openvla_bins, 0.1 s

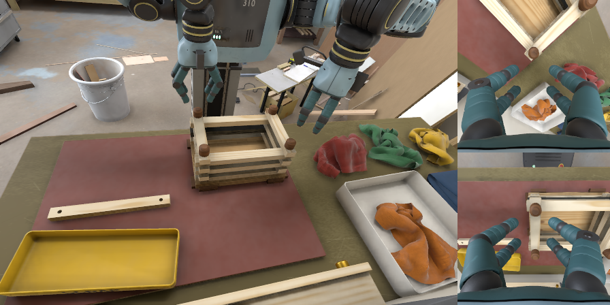R -78 -148 538, -12 64 76, 97 -8 22, 42, tips 19 -29 131, 19 29 131, -19 29 131, -19 -29 131. L 191 -79 487, -12 64 76, 53 -61 59, 42, tips 19 29 131, 19 -29 131, -19 -29 131, -19 29 131. Base. Camera 551, 12 -64 -76

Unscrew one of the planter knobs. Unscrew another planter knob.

128 129 129 128 128 128 97 128 128 128 128 128 128 128 128 128 128 128 128 128 129 129 128 128 128 96 128 128 128 128 128 128 128 128 128 128 128 128 128 128 128
